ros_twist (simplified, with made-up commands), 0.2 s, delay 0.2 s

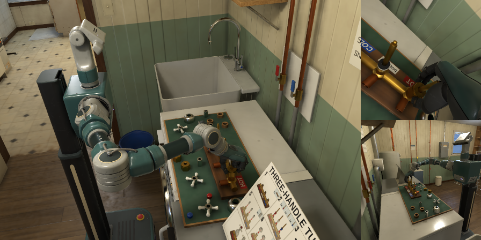R 551 -335 106, 0 1 -100, 99 15 0, 30, tips 16 23 124, 24 67 125, 6 68 125, -10 43 56, -22 42 51. Base. Camera 296 -1163 903, 8 83 -55, 99 -13 -6

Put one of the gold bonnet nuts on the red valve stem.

twist: {linear: {x: -0.006, y: -0.006, z: -0.006}, angular: {x: -0.03, y: 0.04, z: -1.90}}
gripper: {position: 0.015}
thumb: {thumb_x: 0.001, thumb_y: -0.015, thumb_z: 0.005}
index: {index_x: 0.000, index_y: 0.005, index_z: 0.000}
middle: {middle_x: 0.004, middle_y: 0.008, middle_z: 0.004}
ring: {ring_x: 0.000, ring_y: 0.000, ring_z: 0.000}
little: {little_x: 0.000, little_y: 0.000, little_z: 0.000}
cmd_vel: {linear: {x: 0.000, y: 0.000}, angular: {z: 0.00}}
